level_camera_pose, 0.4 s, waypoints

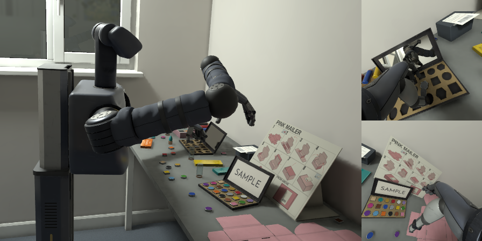R 215 341 1401, 0 100 0, 99 0 12, 96, tips 15 -12 123, 21 106 124, 4 106 125, -13 107 122, -28 104 102. L 125 630 2022, 10 97 -21, -95 4 -30, 20, tips 17 -22 106, 17 -71 108, 6 -43 74, -10 -40 66, -21 -40 59. Base. Camera 659, 2 24 97, 100 -6 0
R554585600500600500599500512096t500500500i500500500m500500500r500500500l500500500 L531657755510597479405504470020t500500500i500500500m500500500r500500500l500500500 B500500500

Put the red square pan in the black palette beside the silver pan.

L520655746515598490427504431021t500501501m500500499
